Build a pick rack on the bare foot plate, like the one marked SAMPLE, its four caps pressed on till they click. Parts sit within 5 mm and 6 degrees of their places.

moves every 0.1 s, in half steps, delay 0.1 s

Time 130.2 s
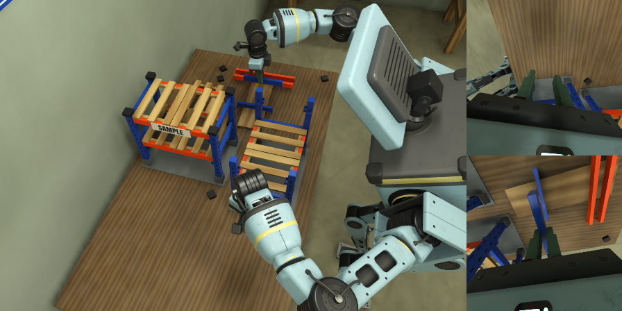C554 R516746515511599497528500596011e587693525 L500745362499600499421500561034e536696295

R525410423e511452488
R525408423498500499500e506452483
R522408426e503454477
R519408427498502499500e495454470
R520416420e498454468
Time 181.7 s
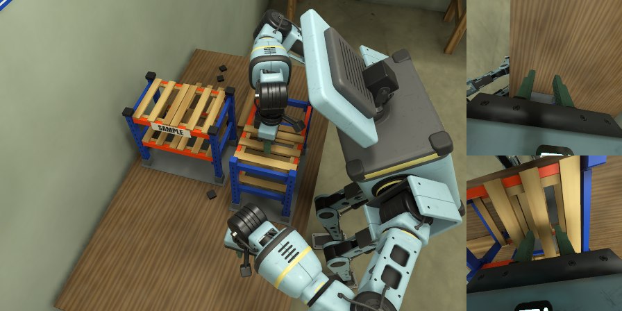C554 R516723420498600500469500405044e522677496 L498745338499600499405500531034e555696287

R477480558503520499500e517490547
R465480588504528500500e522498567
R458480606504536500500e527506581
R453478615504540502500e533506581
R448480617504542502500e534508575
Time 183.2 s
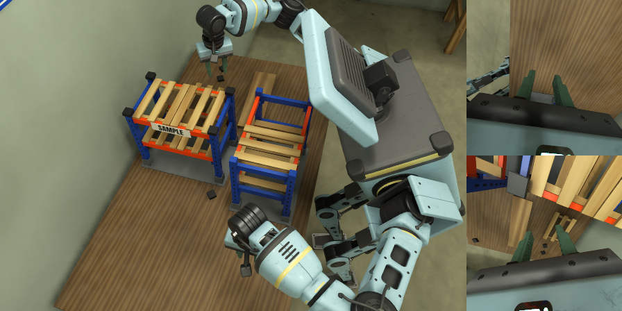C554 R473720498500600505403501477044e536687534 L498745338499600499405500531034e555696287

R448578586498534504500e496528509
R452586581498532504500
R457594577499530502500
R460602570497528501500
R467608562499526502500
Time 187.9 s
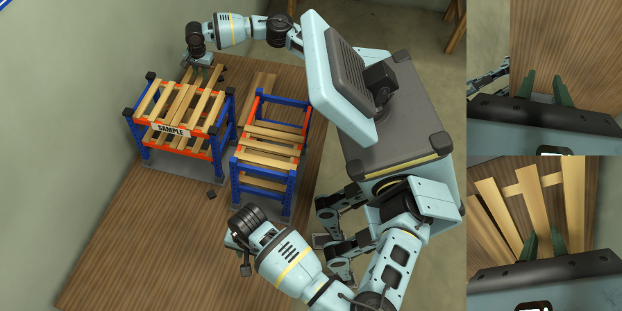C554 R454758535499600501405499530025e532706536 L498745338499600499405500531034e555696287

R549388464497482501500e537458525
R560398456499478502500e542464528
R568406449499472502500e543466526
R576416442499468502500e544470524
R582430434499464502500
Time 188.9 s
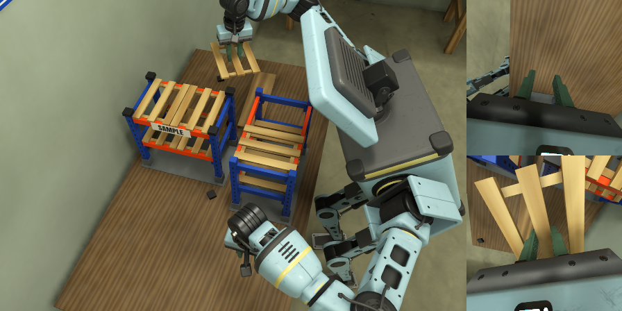C554 R492713505495600499404495472025e551689547 L498745338499600499405500531034e555696287

R573482396500440500500e489474481
R570492392501438498500e477474470
R567498388503438499500e468472461
R564504387504440497500e462468452
R562510386503444495500e456466440
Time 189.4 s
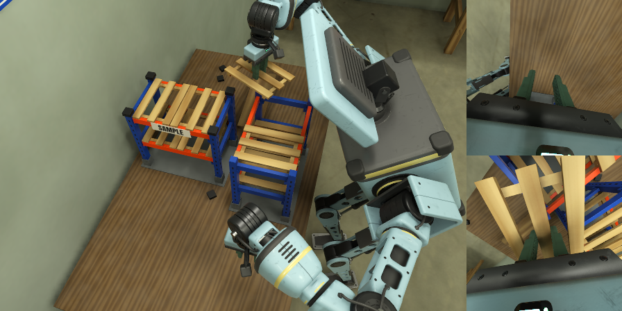C554 R512709477494600499434496425025e548682541 L498745338499600499405500531034e555696287

R556526398501452494500e457476443
R548544414501462494500e457488447
R530550446500478496500e468502466
R513544473499490497500
R503526490
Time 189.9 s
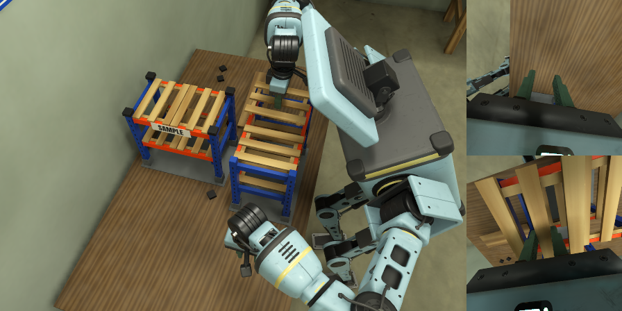C554 R526718452498600501469501405025e536677527 L498745338499600499405500531034e555696287

R501508498
hold
hold
R498508499
R496518498
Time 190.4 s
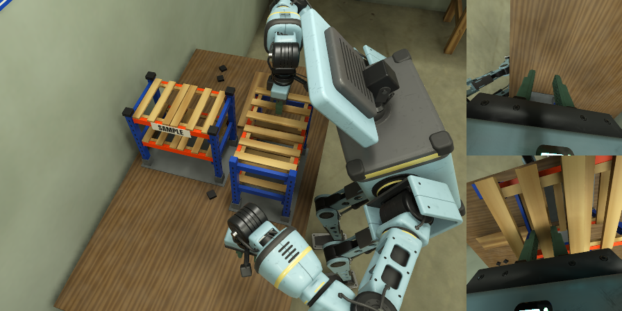C554 R526721452498600501469500405025e536678527 L498745338499600499405500531034e555696287

R498524499497500501500
R500526500
R499524502500500500500
R500520500
R500516500
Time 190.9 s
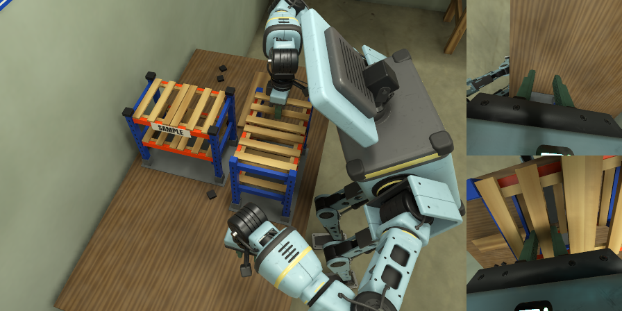C554 R526727452498600500469500405025e534681528 L498745338499600499405500531034e555696287

R500512500
R500506500
hold
hold
R500500500500500500514
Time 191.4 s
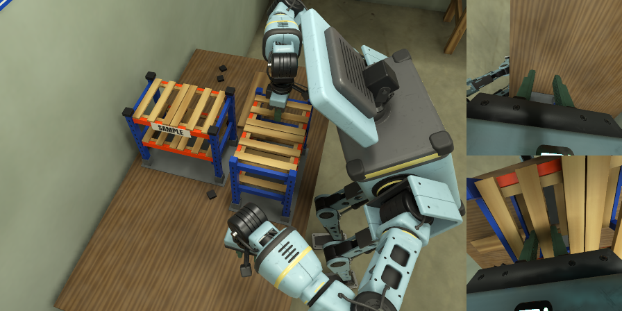C554 R526729452498600500469500405025e534682528 L498745338499600499405500531034e555696287

hold
hold
hold
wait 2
R500474500e508484497
R500450500500502500511e513472496
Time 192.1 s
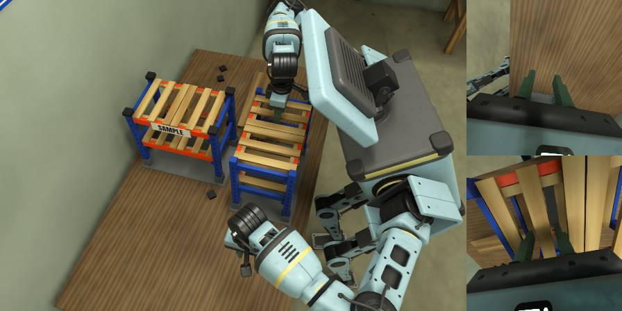C554 R526729452499600500469500405039e534682528 L498745338499600499405500531034e555696287

R496444507500514500500e518474500
R488448519500528500500
R474460543500540500500
R462472566500550500500
R451488588500554500500e537520552
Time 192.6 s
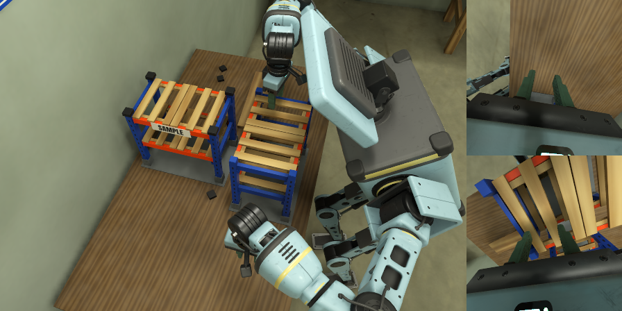C554 R522715459498600500447499415050e539677530 L498745338499600499405500531034e555696287

R442500601500552500500e540526554
R438510605500550500500e536534549
R438518605501548498500e529538544
R441526604501546498500e526538538
R442534603502546501500e524536532
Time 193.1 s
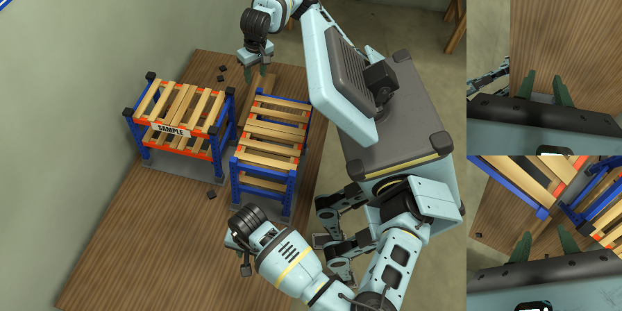C554 R504718489500600499411500454050e550687546 L498744338499600499405499531034e555696287

R444542602502546501500e522534527
R445548600502546501500e518532522
R450556596502546501500e513530518
R453566593502550501500
R460576588500552500500
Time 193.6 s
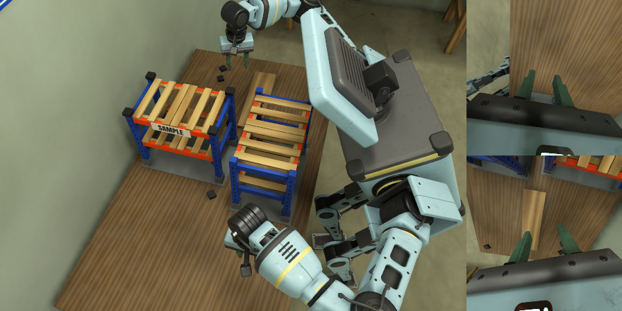C554 R490732516500600499400500498050e555697552 L498745338499600499405500531034e555696287

R466580586500554500500
R468578591502556501500
R468570598502556501500
R467560602502558501500e496510500
R466552604502558501500
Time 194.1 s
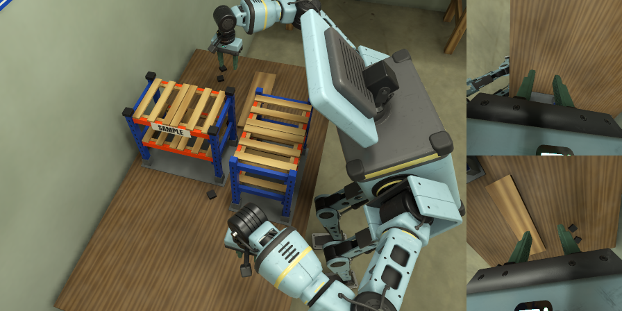C554 R482750540501600499411501545050e557704555 L498745338499600499405500531034e555696287

R464550603504556502500
R464560598502556501500
R467572588502558501500
R471586575502558501500
R478594552502550501500
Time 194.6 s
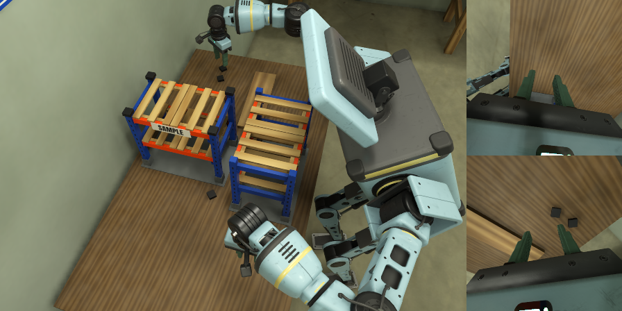C554 R472770568501600499453501588050e546710550 L498745338499600499405500531034e555696287

R485592530502542501500
R490574515501530503500e477530484
R496548504501518503500
R500524500502508501500
R498508499
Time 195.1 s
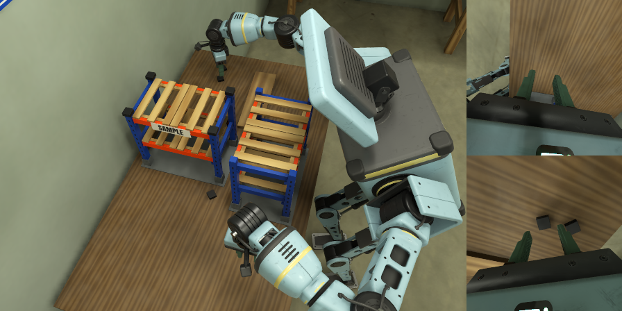C554 R470787573500600500476500597050e541718546 L498745338499600499405500531034e555696287

hold
hold
R500522500
R500544500
R499550497
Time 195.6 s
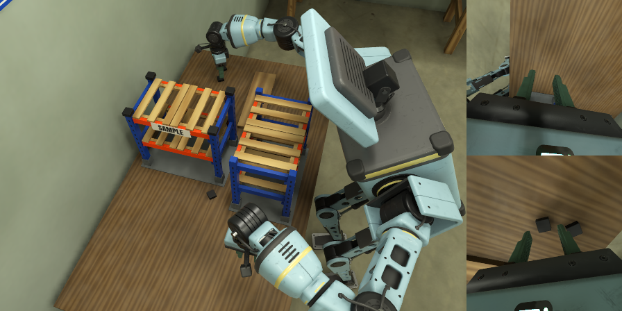C554 R470792573500600500476500597050e540720545 L498745338499600499405500531034e555696287

R499542497
R500524500
hold
hold
R500498500500500500460
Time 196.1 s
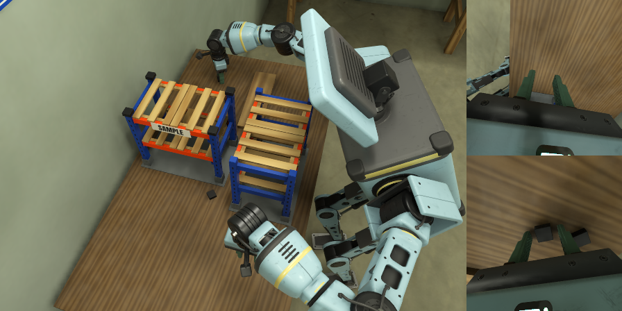C554 R470798573500600500476500597050e539724543 L498745338499600499405500531034e555696287

R500500500500500500460
R500500500500500500460
R500500500500500500471
hold
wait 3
R500482500
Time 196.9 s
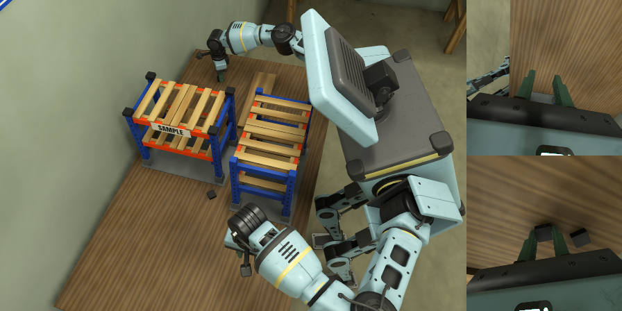C554 R470798573500600500476500597028e539724543 L498745338499600499405500531034e555696287

R500464500
R500450500
R500448500
R500458500e504474504
R500472500
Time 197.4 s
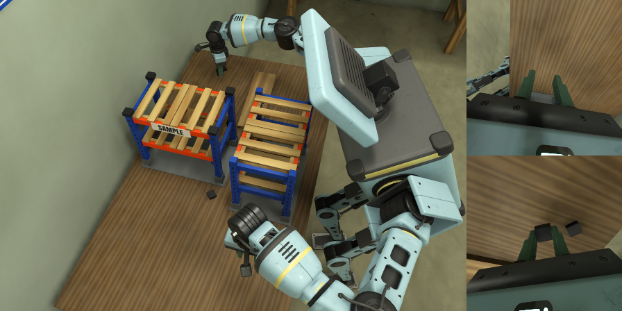C554 R470786573500600500476500597028e541717546 L498745338499600499405500531034e555696287

R500484500
hold
hold
hold
R501474498
R500444491500502500500
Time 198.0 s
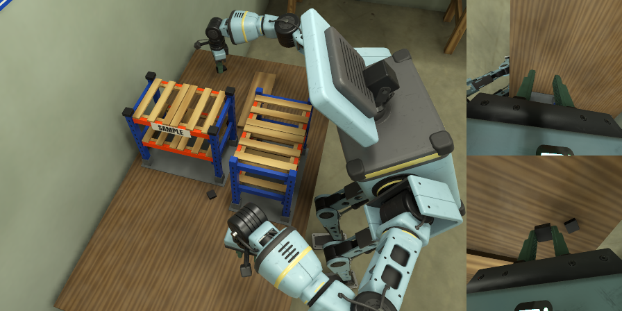C554 R470783573500600500476500597028e542715546 L498745338499600499405500531034e555696287

R501416476
R504400457500502500500
R506396440500504500500e526452511
R506404427498504499500e518454505
R507410416498504499500
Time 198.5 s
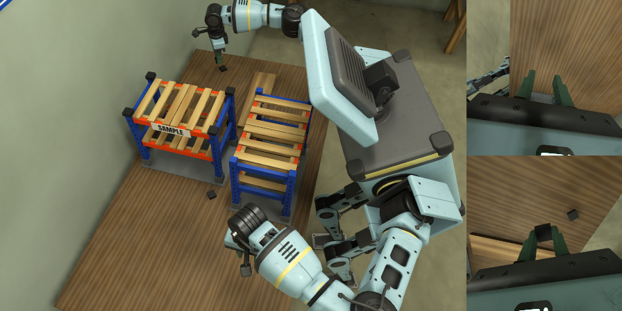C554 R471759561499600500478499598028e548704550 L498745338499600499405500531034e555696287

R507416410498504499500
R508424403500506500500
R507430398500506500500
R507434396498506499500e489462481
R509438393498506499500
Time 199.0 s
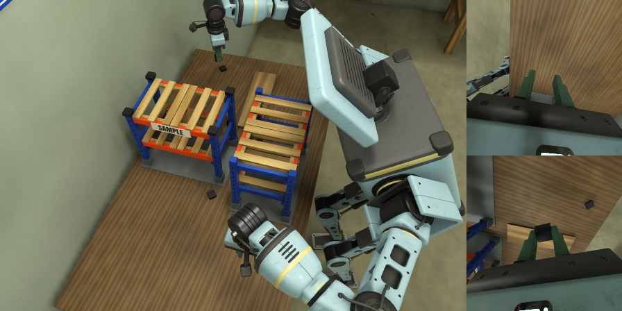C554 R473737535499600501483499599028e548695547 L498745338499600499405500531034e555696287

R510442391498506499500
R509444388497506501500
R509448388497506501500e476460463
R510450386498508499500
R513454386500510500500
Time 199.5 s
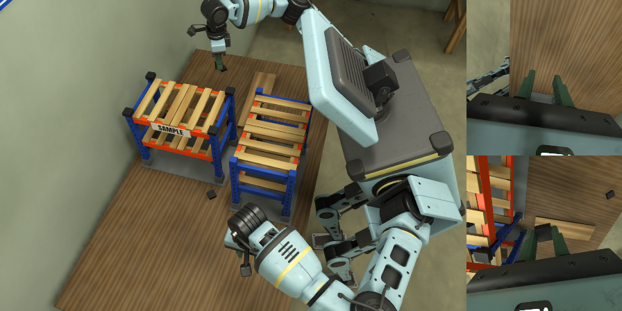C554 R476722508499600500489500599028e543687541 L498745338499600499405500531034e555696287

R516458385500510500500
R516462383497512501500e474460444
R516468383497514501500e476460441
R519478382500516500500e474466436
R521486378498518499500e474470431
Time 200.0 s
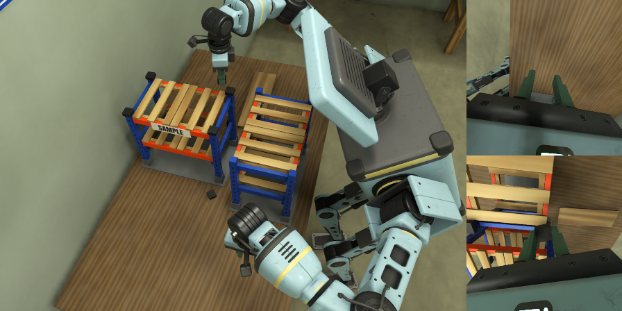C554 R481710472498600500502500600028e534675522 L498744338499600499405500531034e555696287

R519494378498518499500e474476427
R517498377500518500500e476478419
R516500378500516500500e477480412
R515498378498514499500e480484407
R512502378498512499500e483488400
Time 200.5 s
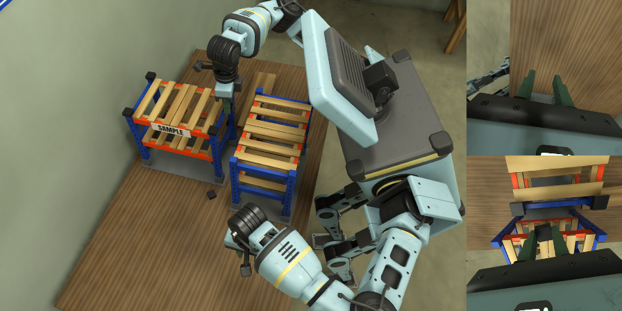C554 R486709442499600500517500599028e529669504 L498745338499600499405500531034e555696287

R512510378501512498500e486496394
R509520388500512500500e489504402
R507530403500512500500e492512418
R505536437
R503534472497504501500
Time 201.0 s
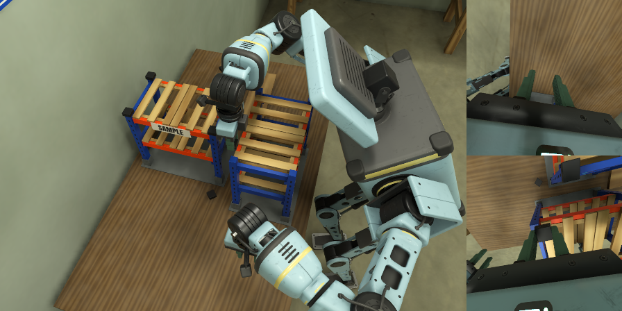C554 R489714408500600501529499596028e525670474 L498745338499600499405500531034e555696287

R499522493497502501500
hold
hold
hold
R500506500
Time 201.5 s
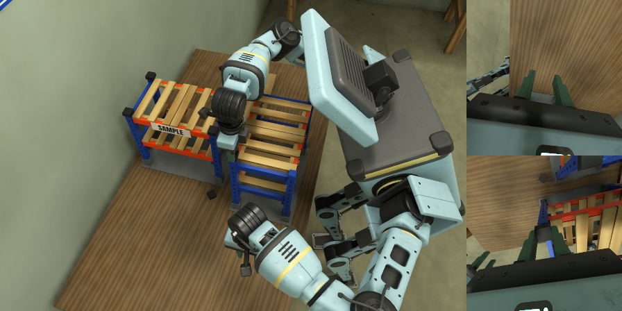C554 R489718406500600500530500595028e524671474 L498745338499600499405500531034e555696287

R500514500
R500516500
R500516500
R500514500
R500512500
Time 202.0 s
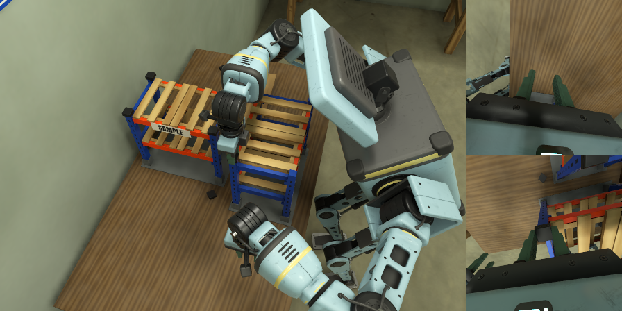C554 R489721406500600500530500595028e523672475 L498745338499600499405500531034e555696287

R500508500
hold
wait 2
R500506500
R500514500
R500518500
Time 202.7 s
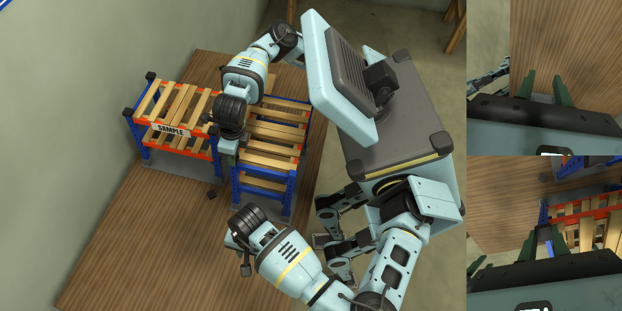C554 R489723406500600500530500595028e523673475 L498745338499600499405500531034e555696287

R500522500
R500524500
hold
hold
hold
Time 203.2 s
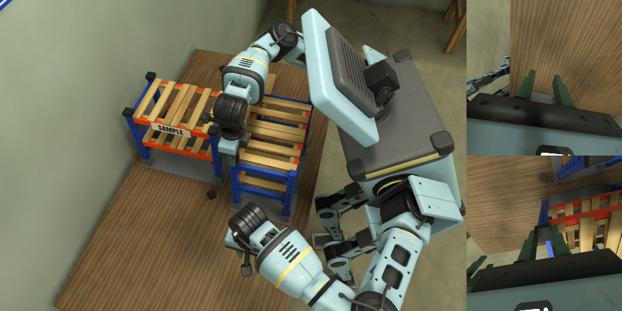C554 R489723406499600499530501595028e522673475 L498745338499600499405500531034e555696287

R500512500
R500502500501500498513e504494497
R498500499
hold
hold
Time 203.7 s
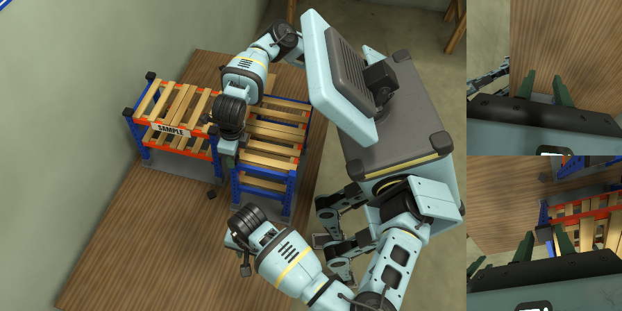C554 R489723406500600500530500595041e523673475 L498745338499600499405500531034e555696287

hold
hold
R500476500
R501454503500500500509
R501458512499502502500
R500472527
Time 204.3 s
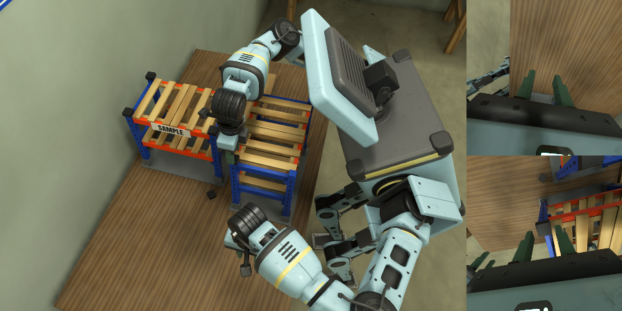C554 R489717407500600500530500595048e524671474 L498745338499600499405500531034e555696287

R495474558500504500500
R493472589500508500500e514482574
R492474610500510500500e519484590
R490476623502510501500e520492598
R484482624502510501500e522500594
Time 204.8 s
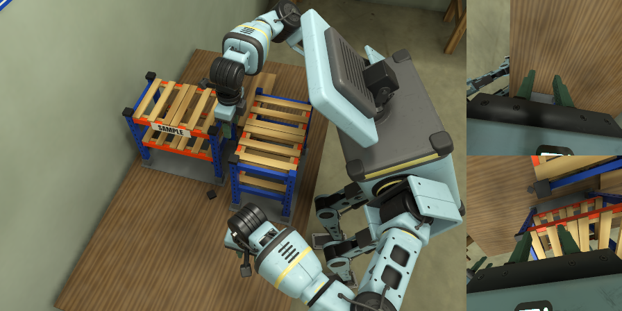C554 R487709432499600499537501593050e528667496 L498744338499600499405500531034e555696287

R482488625502510501500e527504590
R480496624502510501500e527512585
R479500626504510502500e526516578
R477508625505512503500e527520572
R477514625505512503500e527522567
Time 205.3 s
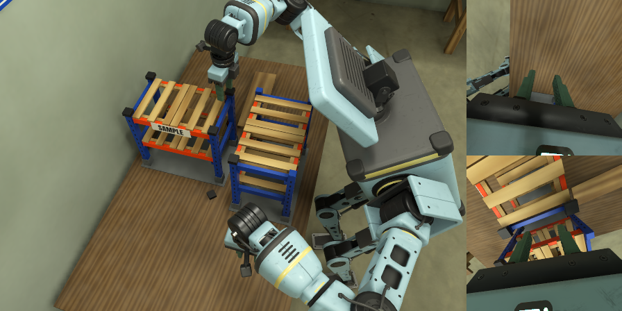C554 R481709467497600501547500588050e536671519 L498745338499600499405500531034e555696287

R479522626505512503500e529526566
R479526626505512503500e528530561
R482532625507512504500e528532556
R484536622506514505500e523544556
R486538621506514505500
